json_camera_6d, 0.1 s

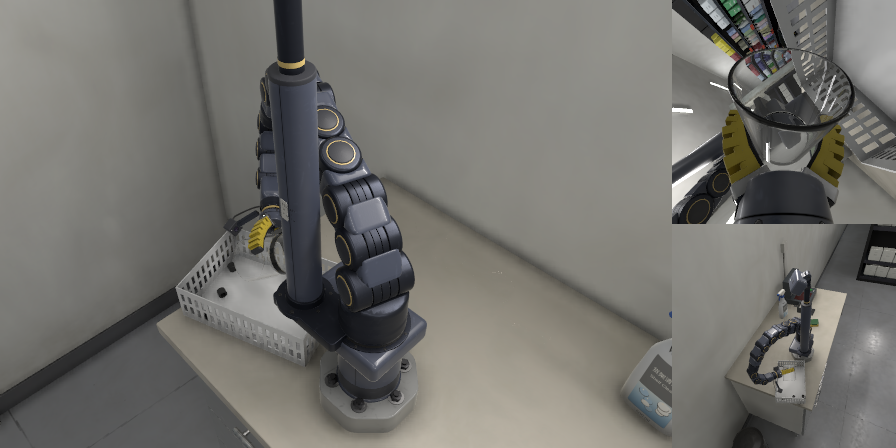R -107 57 979, 10 83 -55, 59 40 70, 67. Camera 843, 0 -73 -68
{"arm": {"position": [-0.107, 0.057, 0.979], "rotation": [-0.804, 0.397, 0.442, 0.586, 0.401, 0.705], "gripper": 0.067}}

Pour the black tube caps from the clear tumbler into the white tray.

{"arm": {"position": [-0.107, 0.051, 0.974], "rotation": [-0.863, 0.350, 0.366, 0.496, 0.440, 0.749], "gripper": 0.057}}
